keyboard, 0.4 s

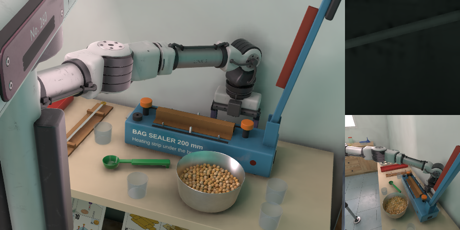R 204 690 1055, 0 100 0, 95 0 -30, 94. Base. Camera 710, 3 52 85, 100 -7 0

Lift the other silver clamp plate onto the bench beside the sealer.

> z13
